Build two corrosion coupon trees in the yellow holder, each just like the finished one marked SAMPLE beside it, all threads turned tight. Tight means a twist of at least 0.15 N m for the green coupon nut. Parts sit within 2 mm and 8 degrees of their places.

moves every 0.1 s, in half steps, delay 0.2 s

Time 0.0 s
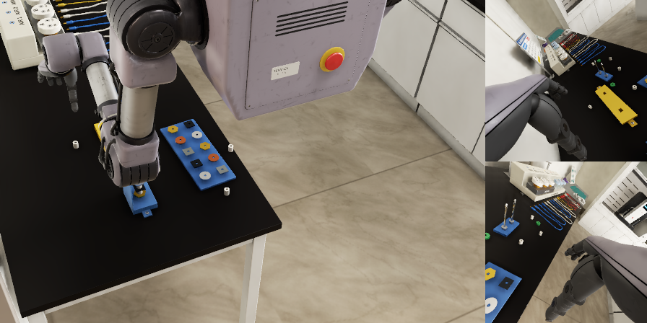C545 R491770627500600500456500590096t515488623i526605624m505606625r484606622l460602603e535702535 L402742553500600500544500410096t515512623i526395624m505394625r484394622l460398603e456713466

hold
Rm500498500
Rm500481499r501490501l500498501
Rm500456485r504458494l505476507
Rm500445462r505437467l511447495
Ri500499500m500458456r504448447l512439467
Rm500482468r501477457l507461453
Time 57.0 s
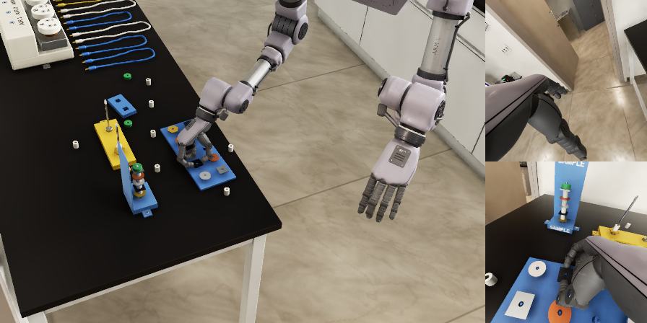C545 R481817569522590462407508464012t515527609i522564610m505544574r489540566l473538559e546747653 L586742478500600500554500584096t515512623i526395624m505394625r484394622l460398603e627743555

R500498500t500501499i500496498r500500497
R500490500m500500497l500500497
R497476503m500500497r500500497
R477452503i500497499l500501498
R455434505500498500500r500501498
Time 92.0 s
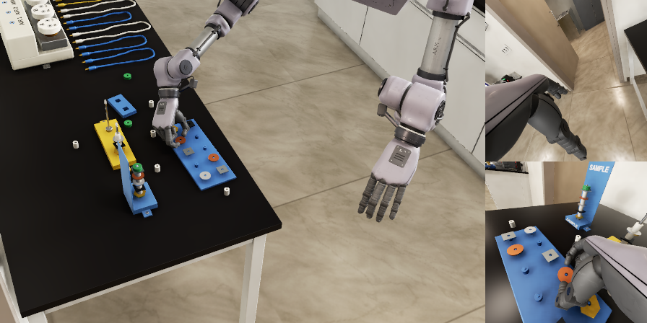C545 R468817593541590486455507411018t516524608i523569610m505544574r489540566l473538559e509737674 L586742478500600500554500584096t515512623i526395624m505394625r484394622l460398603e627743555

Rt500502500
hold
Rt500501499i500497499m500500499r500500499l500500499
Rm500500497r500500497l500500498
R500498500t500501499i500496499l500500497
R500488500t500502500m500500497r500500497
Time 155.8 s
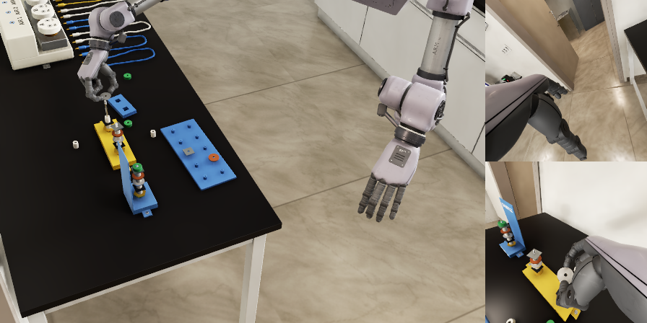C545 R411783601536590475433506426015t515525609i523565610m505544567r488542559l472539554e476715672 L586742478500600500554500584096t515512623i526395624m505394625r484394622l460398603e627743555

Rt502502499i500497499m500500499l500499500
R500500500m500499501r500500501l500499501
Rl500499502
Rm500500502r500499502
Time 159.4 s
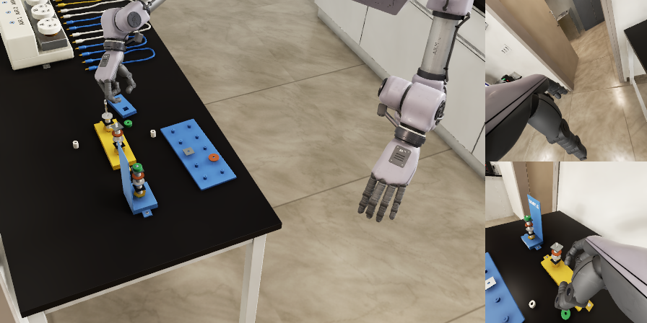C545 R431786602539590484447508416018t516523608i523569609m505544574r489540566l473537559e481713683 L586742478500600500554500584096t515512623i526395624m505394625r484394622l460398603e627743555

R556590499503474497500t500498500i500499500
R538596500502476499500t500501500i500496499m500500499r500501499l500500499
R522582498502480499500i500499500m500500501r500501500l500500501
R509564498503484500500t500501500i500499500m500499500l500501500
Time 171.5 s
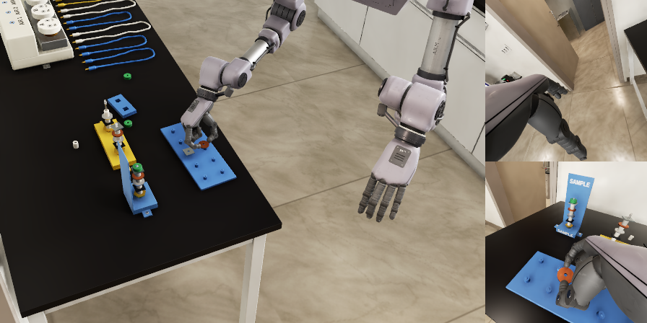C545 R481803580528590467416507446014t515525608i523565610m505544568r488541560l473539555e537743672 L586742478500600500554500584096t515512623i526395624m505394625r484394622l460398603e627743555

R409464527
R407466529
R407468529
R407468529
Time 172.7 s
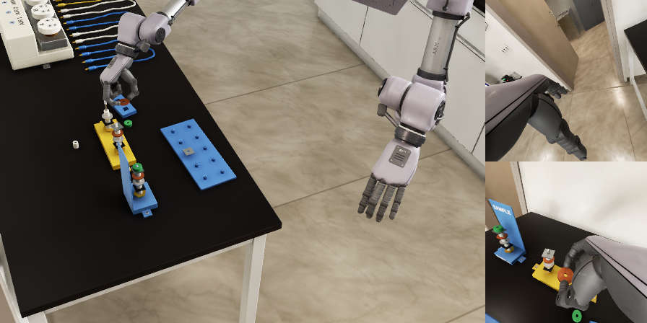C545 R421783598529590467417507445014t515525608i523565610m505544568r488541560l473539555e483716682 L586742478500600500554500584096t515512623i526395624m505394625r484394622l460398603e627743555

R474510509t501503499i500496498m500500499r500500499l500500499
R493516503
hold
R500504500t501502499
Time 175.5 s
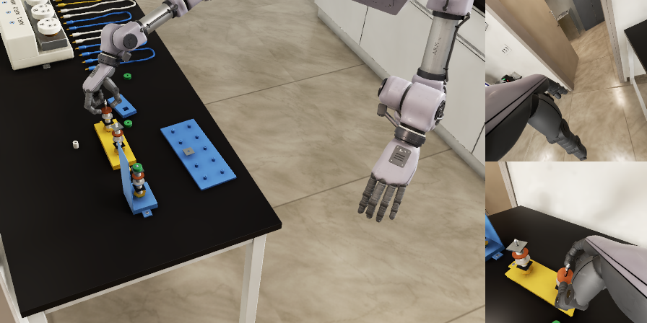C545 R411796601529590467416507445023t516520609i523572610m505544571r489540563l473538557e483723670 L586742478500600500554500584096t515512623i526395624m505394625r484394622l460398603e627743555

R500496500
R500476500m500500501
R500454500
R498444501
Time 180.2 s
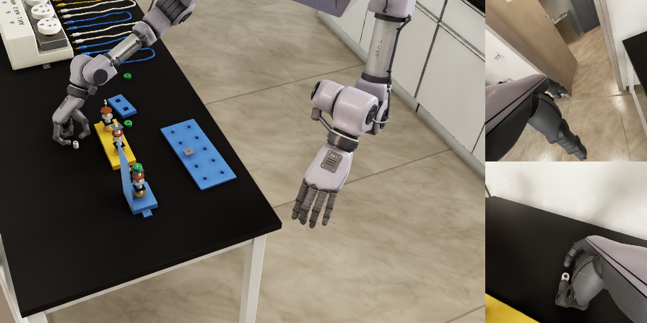C545 R389815586529590467412511453014t516526608i523567610m505544574r489540566l473537559e459735653 L550742472500600500554500584096t515512623i526395624m505394625r484394622l460398603e590743549

R501520502t499508500
R498512501t500509500i500495500
Rt500501500i499495500
Rt500499500i499495500
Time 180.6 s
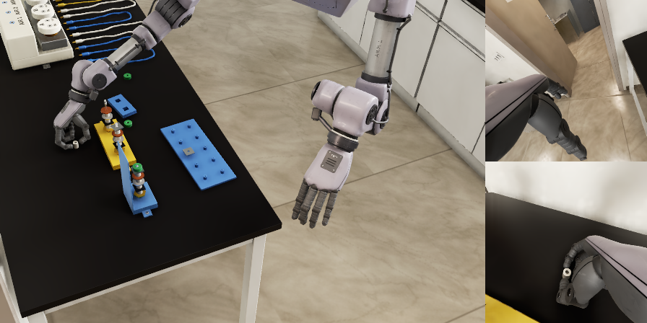C545 R389820586529590467412511454006t515532609i522562610m505544574r489540566l473538559e459736649 L550742472500600500554500584096t515512623i526395624m505394625r484394622l460398603e590743549

Rt500496499i500499499
Rt501501498i500499498m500500499r500500499l500500499
Ri500498497m500500497r500500497l500500497
Rt501505499i500495499
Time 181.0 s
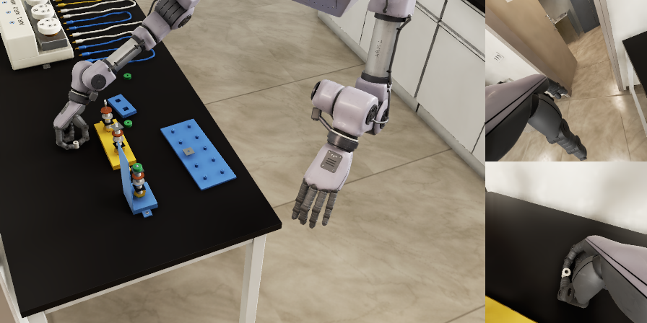C545 R389820586529590467412511454005t515531608i522559610m505544574r489540566l473538559e459736649 L550742472500600500554500584096t515512623i526395624m505394625r484394622l460398603e590743549

Rm500500497r500500497
R500498500m500500497r500500497l500500498
R500488500t500504499i500496498m500500497l500500498
R501472502m500500497r500500497l500500498
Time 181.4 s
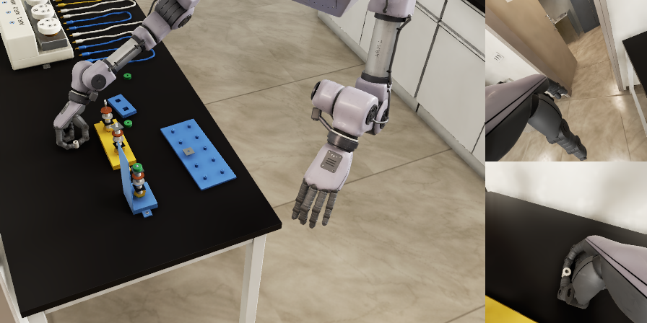C545 R389820586529590467412511454003t516533608i522557610m505544570r489540562l473537556e459736649 L550742472500600500554500584096t515512623i526395624m505394625r484394622l460398603e590743549

R505440506i500495498m500500497l500501498
R513410510
R525402518498500501500m500501497r500501498
R534402524l500501499
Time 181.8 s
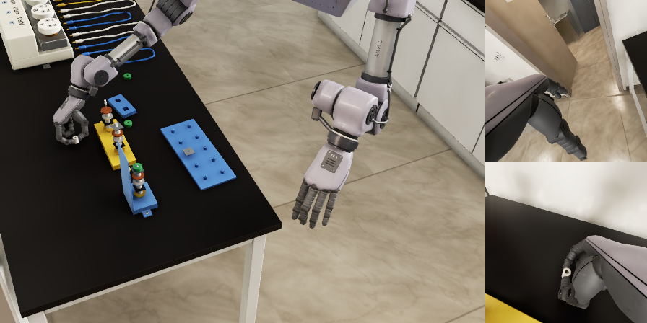C545 R390810586528590467412511454002t515533608i522557610m505544567r489540559l473538554e460734661 L550742472500600500554500584096t515512623i526395624m505394625r484394622l460398603e591743549

R542410530
R550412537
R558422543497498500500
R562440542
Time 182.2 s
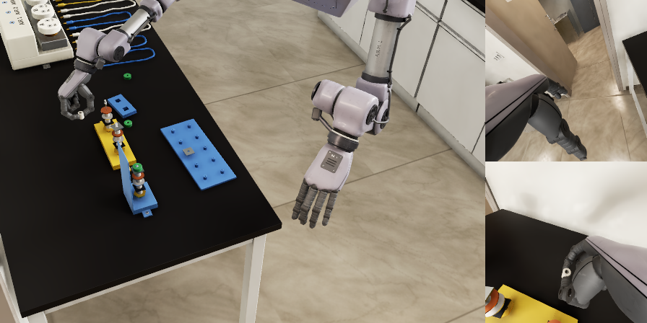C545 R398790592527590467412509454003t515533608i522557610m505545564r488541558l472539553e457720684 L550742472500600500554500584096t515512623i526395624m505394625r484394622l460398603e591743549

R558474533
R542508523
R520522512
R507520505
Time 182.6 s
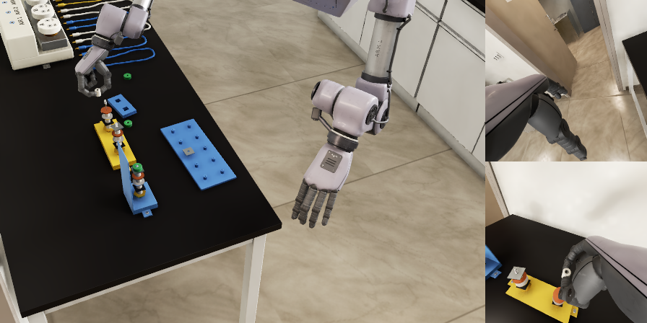C545 R410780600527590466412509454003t515533608i522557610m505545564r488541557l472539553e454703696 L550742472500600500554500584096t515512623i526395624m505394625r484394622l460398603e591743549

R498510501
R500504500
hold
hold
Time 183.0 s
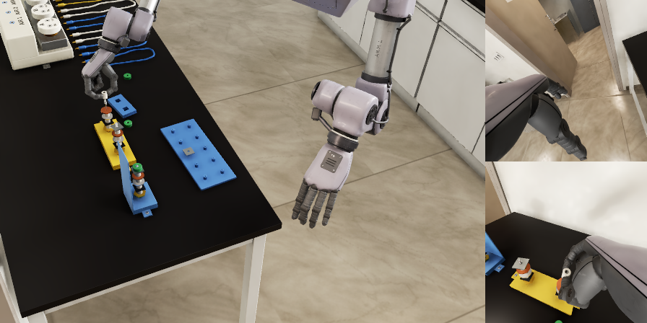C545 R411784601527590466412509453003t515533608i522557610m505545564r488541557l472539553e457706696 L550742472500600500554500584096t515512623i526395624m505394625r484394622l460398603e590743549

R500502500498500501500
R500504500497500503500
R500506500497500503500
R499508498
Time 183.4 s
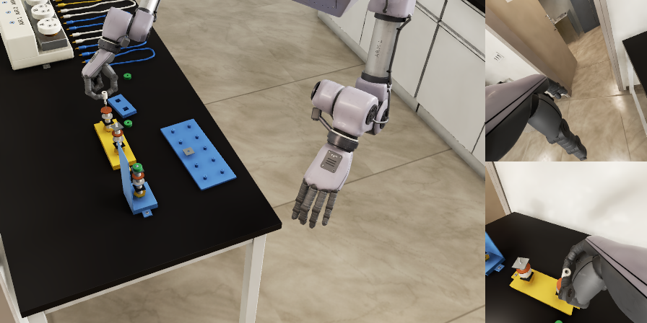C545 R411784601527590465412508453003t515533608i522557610m505545564r488541557l472539553e458707696 L550742472500600500554500584096t515512623i526395624m505394625r484394622l460398603e590743549

R500510500
R500512500
R498518501
R500524500
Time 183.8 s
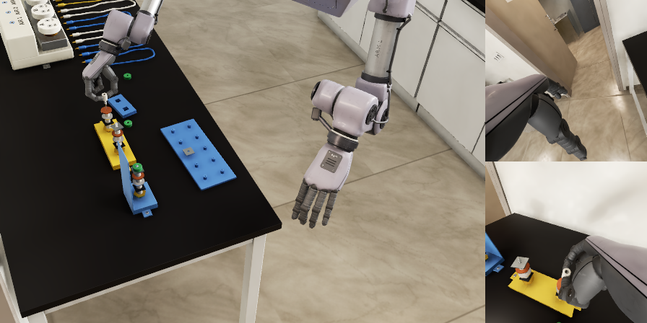C545 R412786601526590464412507453003t515533608i522557610m505545564r488541557l472539553e460710695 L550742472500600500554500584096t515512623i526395624m505394625r484394622l460398603e590743549

R500520500
R500516500
R500518500
R500522500t502503499i500496498r500501500
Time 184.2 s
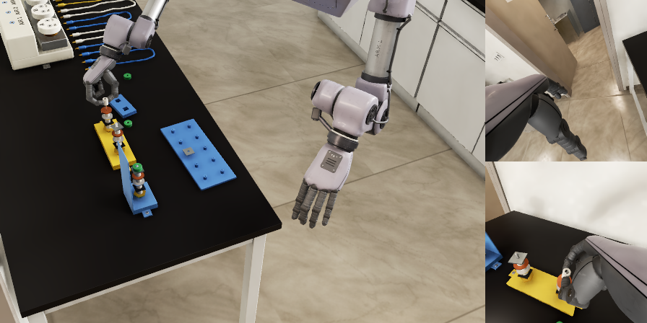C545 R411790601526590464412507453003t515533608i522557610m505545564r488541557l472539553e463715693 L550742472500600500554500584096t515512623i526395624m505394625r484394622l460398603e590743549

R500518500t501501499i500499499
R500512500t500499500i500501500r500499500
Rr500499500
R500502500t499499500i500501500
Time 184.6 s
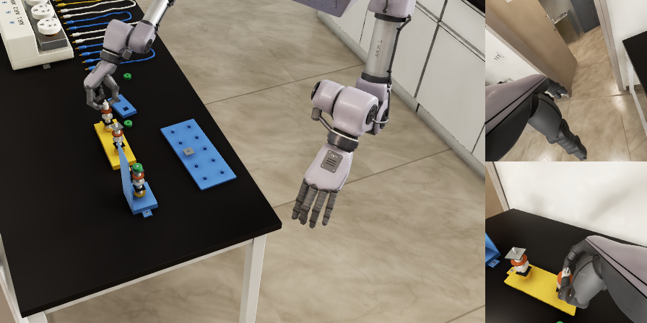C545 R411794601526590464412507453004t515532608i522557610m505545564r488542557l472539553e466719691 L550742472500600500554500584096t515512623i526395624m505394625r484394622l460398603e590743549

Rt500499500i500501500
Rt500497500i500503500
Rt500494500i501508499m500499503r500500503l500499502
Rt500494501i501508500m500499506r500499505l500499504
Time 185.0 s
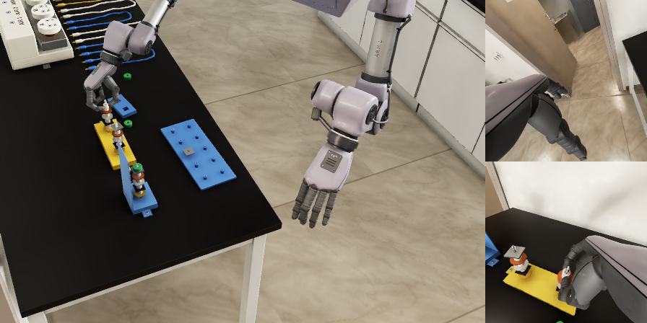C545 R411795601526590464412507453006t515531608i522559610m505545564r488541557l472539553e466719691 L550742472500600500554500584096t515512623i526395624m505394625r484394622l460398603e590743549

Rt500497500m500500506r500499506l500499505
R500496500i500502500m500500506r500500505l500499504
R500476500m500500504l500499503
R498456501r500500502
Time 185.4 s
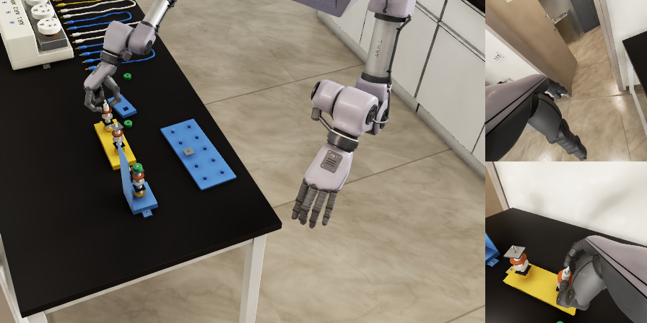C545 R411795601526590464412507453015t515525609i523567610m505544570r489540563l473538557e466719691 L550742472500600500554500584096t515512623i526395624m505394625r484394622l460398603e590743549

R498454501m500500502l500500501
R506460498500496500500t500499500i500502500
R532466489500478500500t501495500i501505500
R558472479500460500500t501493501i501506500
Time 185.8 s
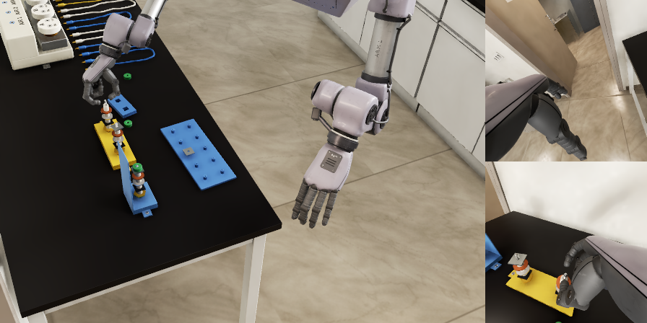C545 R411786601526590465412507453015t515526608i523567610m505544574r489540566l473537559e459709696 L550742472500600500554500584096t515512623i526395624m505394625r484394622l460398603e591743549

R575490473500452500500t500495500
R583510472502450499500
R586520469502448499500
R583524469499448498500
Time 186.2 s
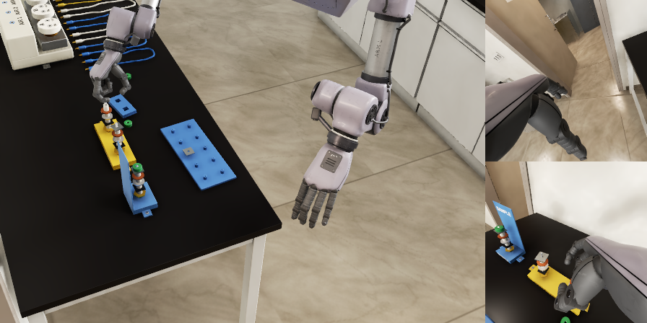C545 R424782597534590474429507430024t516519609i523573610m505544574r489540566l473537559e458708696 L550742472500600500554500584096t515512623i526395624m505394625r484394622l460398603e590743549

R583528469499448498500
R586532469500448500500
R583536469502448499500
R581538470502448499500
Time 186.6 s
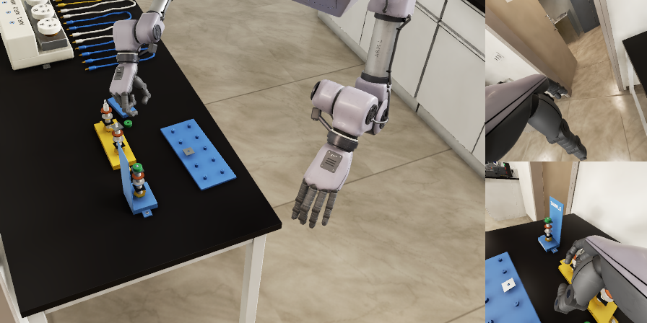C545 R443788591542590489460507409024t515519608i523573610m505544574r489540566l473537559e469723688 L550742472500600500554500584096t515512623i526395624m505394625r484394622l460398603e590743549

R580540469499448498500
R579544470500448500500
R577552471502448499500
R568554473502450499500
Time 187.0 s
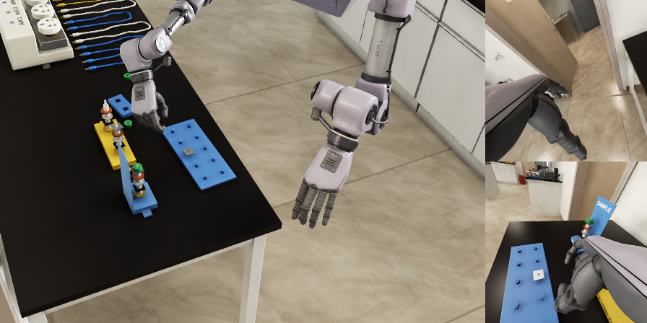C545 R461797586543590505497507400024t515519608i523573610m505544574r489540566l473537559e484739672 L550742472500600500554500584096t515512623i526395624m505394625r484394622l460398603e590743549

R551550480500458500500
R531542488500468500500
R515532496
R506522498500494500500
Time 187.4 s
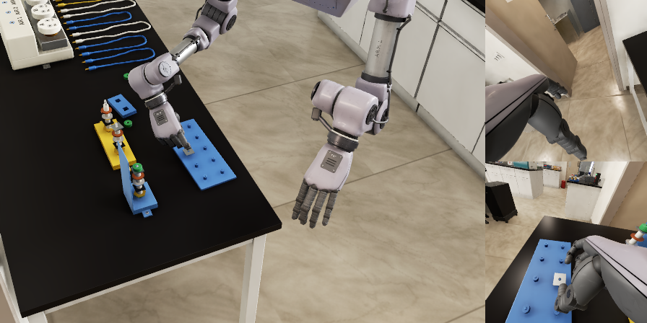C545 R473808582539590519530507405024t515519608i523573610m505544574r489540566l473537559e494746655 L551742472500600500554500584096t515512623i526395624m505394625r484394622l460398603e590743549

R500510500
hold
hold
hold
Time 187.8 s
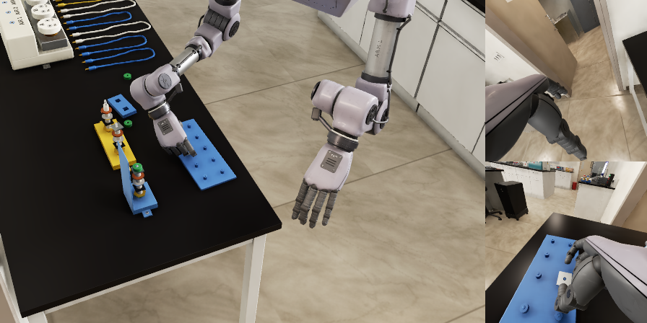C545 R474812581538590521536507407024t515519608i523573610m505544574r489540566l473537559e494746653 L550742472500600500554500584096t515512623i526395624m505394625r484394622l460398603e590743549

hold
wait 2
R501512502
R501522502t500503500i500498500
R501522502t500506500i499495500
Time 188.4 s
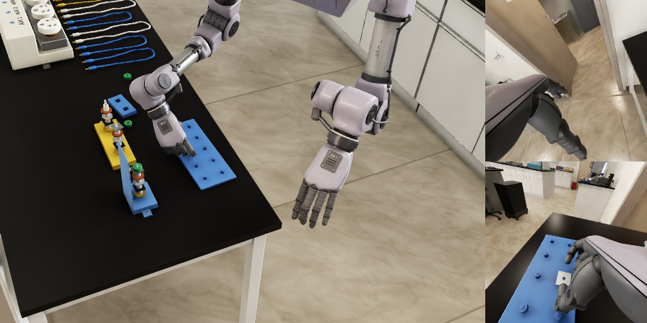C545 R474813582538590521536507407024t515519608i523573610m505544574r489540566l473537559e494746653 L550742472500600500554500584096t515512623i526395624m505394625r484394622l460398603e590743549

R500516500i499495500
Ri499495500
R500502500i499495500
Ri499495500
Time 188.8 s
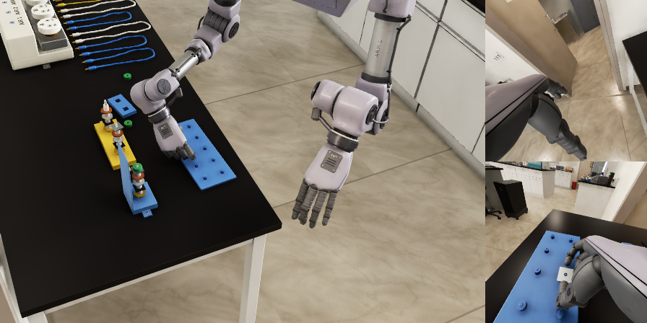C545 R475816582538590521535507407016t515525608i523568610m505544574r489540566l473537559e494747651 L550742472500600500554500584096t515512623i526395624m505394625r484394622l460398603e590743549

Rt500501500
Rt500503500
Rt500504500
Rt500501499i500498499
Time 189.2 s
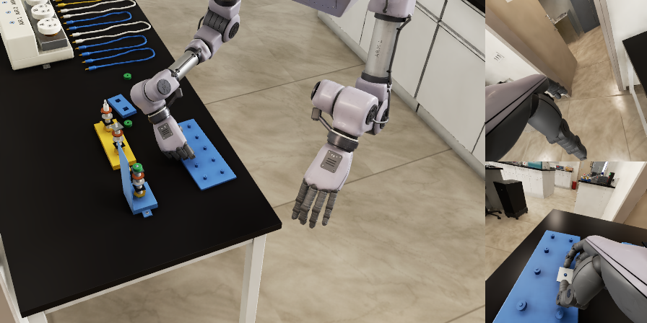C545 R474816582538590521535507407013t515526608i522563610m505544574r489540566l473537559e494747651 L550742472500600500554500584096t515512623i526395624m505394625r484394622l460398603e590743549

Rt501503499i500495498m500500497r500500498l500500498
Rr500500497
Rt501504499i500494498m500500497l500500497
R500494500m500500497r500500497
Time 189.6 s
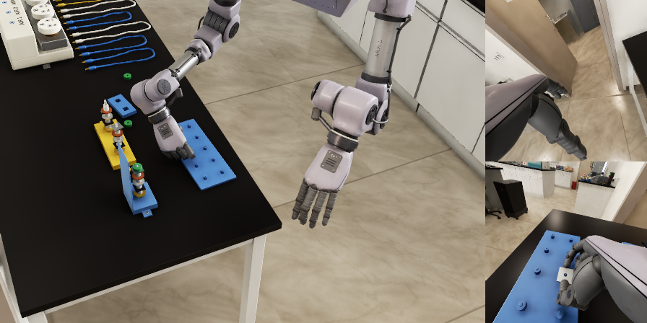C545 R475816582538590521535507407012t516526609i522563610m505544572r489540564l473537558e494747651 L550742472500600500554500584096t515512623i526395624m505394625r484394622l460398603e590743549

R500484500m500500497r500500497l500500498
R487462506500498500500m500500497l500500498
R462436513500496500500m500500497r500501497l500500498
R437426517500492500500t500504498i500496498m500500497l500501498
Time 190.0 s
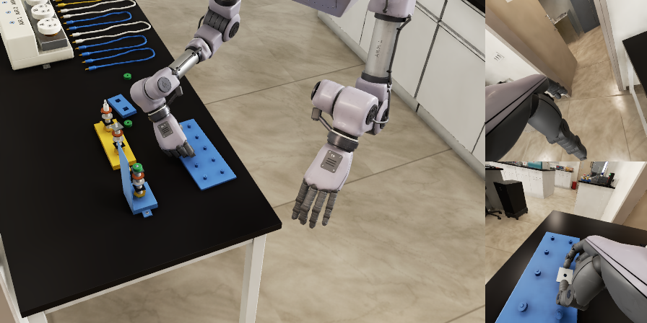C545 R474812582538590522536507407012t516526609i522563610m505544569r489540560l473537555e493746653 L551742472500600500554500584096t515512623i526395624m505394625r484394622l460398603e590743549

R422430522500492500500
R415438525502492499500r500501500l500501499
R411444530502492499500
R410450529499492498500
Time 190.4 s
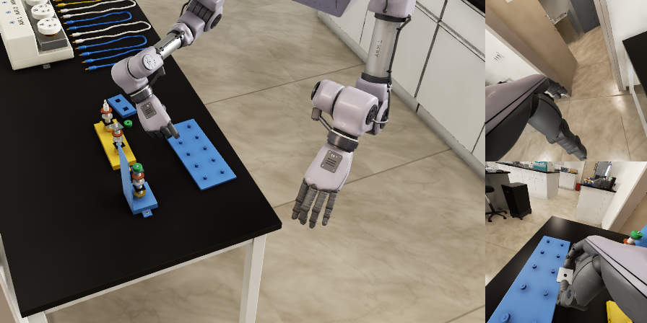C545 R458797587536590524541508409012t515526609i522563610m505544566r488541558l473538553e475740661 L550742472500600500554500584096t515512623i526395624m505394625r484394622l460398603e591743549

R407454528499492498500
R403454529500492500500
R406460530500492500500
R406468530502492499500
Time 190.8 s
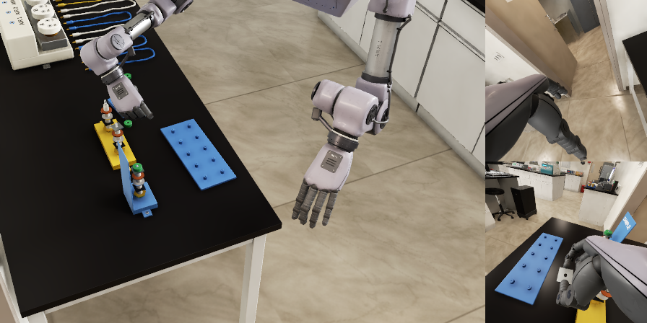C545 R437786593534590526547507412012t515526609i522563610m505544566r488542559l473539553e455729664 L550742472500600500554500584096t515512623i526395624m505394625r484394622l460398603e591743549

R401474531502492499500
R413488526500494500500
R437510520501494502500
R464522513
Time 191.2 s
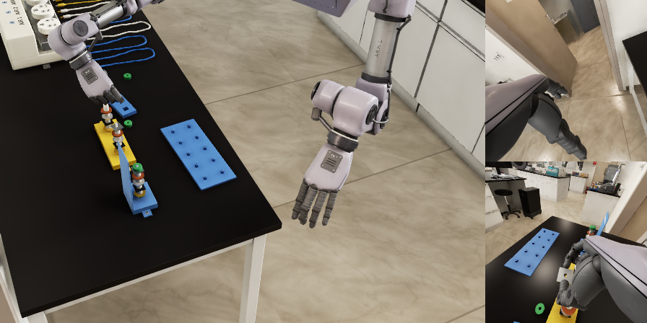C545 R417781600534590528552507415012t515526609i522563610m505544566r488542559l473539553e444722659 L550742472500600500554500584096t515512623i526395624m505394625r484394622l460398603e590743549

R487524503
R498516501
R503508500
hold
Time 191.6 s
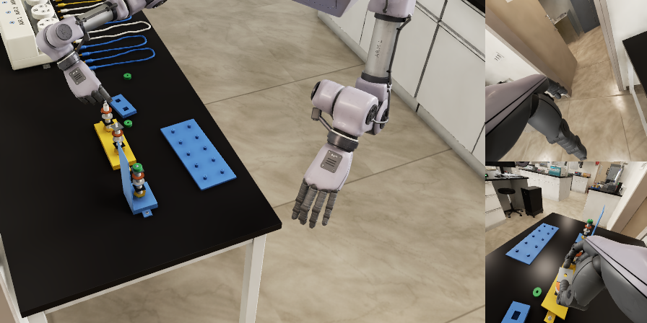C545 R412785602533590529553508416012t515526609i522563610m505544566r488542559l473539553e443723654 L550742472500600500554500584096t515512623i526395624m505394625r484394622l460398603e590743549

hold
hold
R499502498
R500504497
R502506499
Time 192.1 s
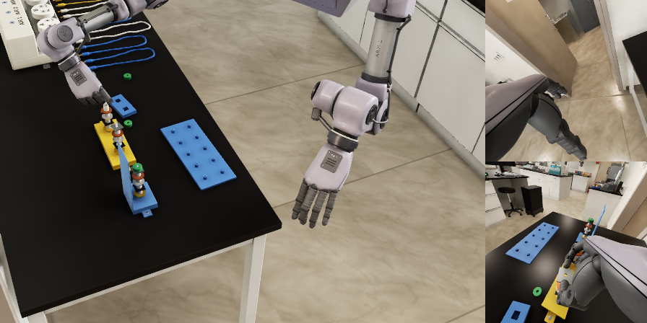C545 R412785602533590529553508416012t515526609i522563610m505544566r488542559l473539553e443723653 L550742472500600500554500584096t515512623i526395624m505394625r484394622l460398603e590743549

R501508502
R498510501
R500512500
R502514499
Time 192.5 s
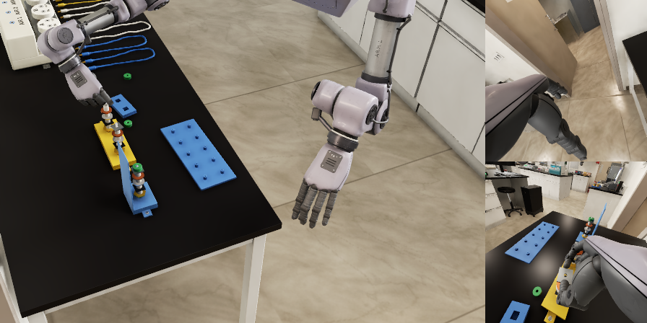C545 R412787602533590529553508416012t515526609i522563610m505544566r488542559l473539553e444724652 L550742472500600500554500584096t515512623i526395624m505394625r484394622l460398603e590743549

R502516499t501503499i500497498
R500514500t500501500i500499500
R498510501t500499500i500501500
hold
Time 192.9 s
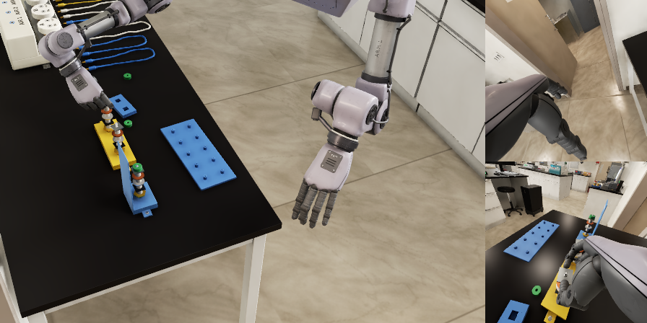C545 R412790602533590529553508416012t515526609i522563610m505544566r488542559l473539553e445725651 L550742472500600500554500584096t515512623i526395624m505394625r484394622l460398603e590743549

Rt500498500i500502500
Rt500496500i500505500m500500504r500499503l500499503
Rt500493501i501508500m500500506r500499505l500499504
Rt501494500i501508500m500500506r500499505l500499505
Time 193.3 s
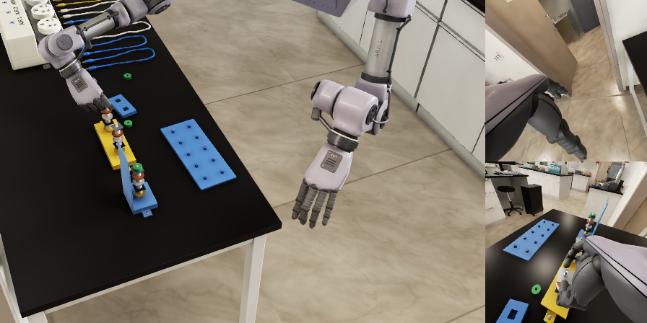C545 R412791602533590529553508416017t515523609i523567610m505544568r488541560l473538555e445725650 L550742472500600500554500584096t515512623i526395624m505394625r484394622l460398603e590743549

Rt501497500m500500504r500499504
Rt500500499m500500503l500500502
R500496500r500500502l500500501
R500476500
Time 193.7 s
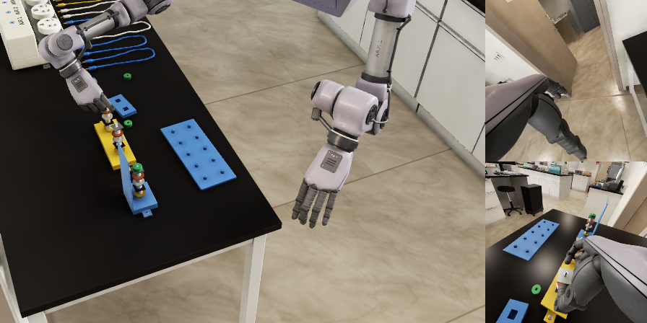C545 R412791602533590529553508416025t516519609i523573610m505544573r489540565l473537559e445725650 L550742472500600500554500584096t515512623i526395624m505394625r484394622l460398603e590743549

R500458500
R498470501
R500490500
hold
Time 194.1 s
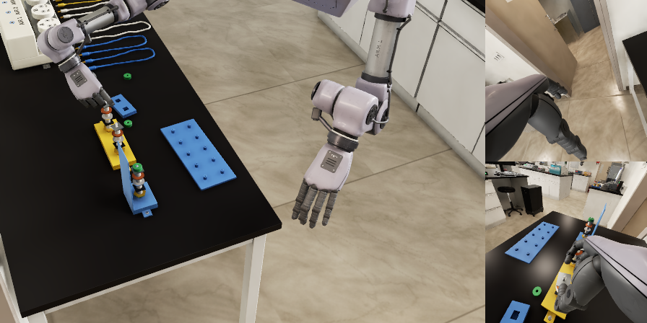C545 R412785602532590529553508416024t515519608i523573610m505544574r489540566l473537559e443723654 L550742472500600500554500584096t515512623i526395624m505394625r484394622l460398603e591743549

hold
hold
R500492500e500492497 L500492500e500492500
R500478500e500478497 L500478500e500478500
R499462498e500464500 L500462500e500464500
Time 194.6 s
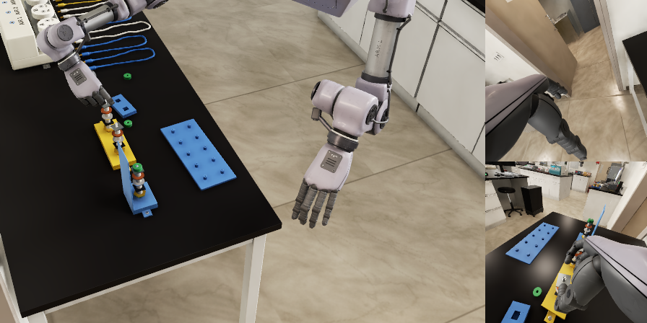C545 R412784602533590529553508416024t515519608i523573610m505544574r489540566l473537559e443723654 L550742472500600500554500584096t515512623i526395624m505394625r484394622l460398603e590743549

R500452500e498456504 L500452500e499458496
R501450502e498454504 L500448500e498456494
R500454500e498458501 L500454500e497458497
R500458500e499460498 L500458500e499460498
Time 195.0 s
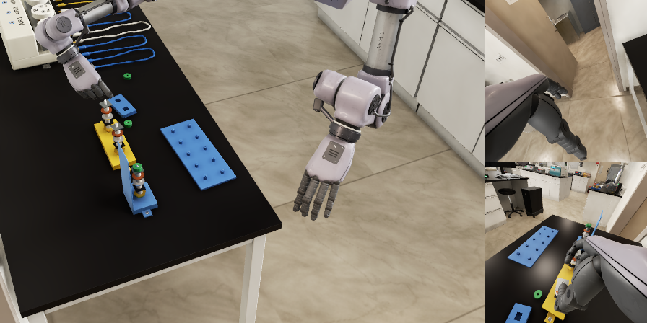C545 R412774602533590529553508416024t515519608i523573610m505544574r489540566l473537559e443714655 L550731472500600500554500584096t515512623i526395624m505394625r484394622l460398603e590734548

R500460500e500460497 L499460498e500460500
R500462500e500460497 L499460498e500458500
R500460500e500460497 L500460500e500458500
R500460500e500460497 L500460500e501460502
